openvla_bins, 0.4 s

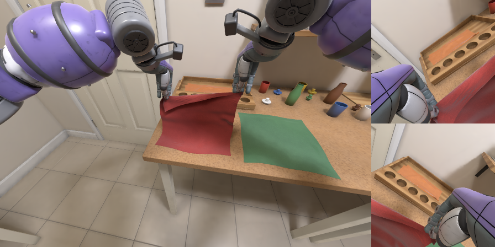R 152 -96 375, 0 74 67, 16 -66 73, 0, tips 14 51 120, 23 52 124, 4 56 126, -12 49 122. L -62 -89 430, 0 74 67, -17 66 -73, 0, tips 15 -47 121, 17 -57 126, 4 -55 124, -12 -51 122. Base. Head 8 42. Camera 362, 0 -74 -67

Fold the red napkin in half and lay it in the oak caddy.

129 128 133 128 128 128 0 128 128 128 128 128 128 128 128 128 128 128 128 128 128 133 128 128 128 0 128 128 128 128 128 128 128 128 128 128 128 128 128 128 128 128 128
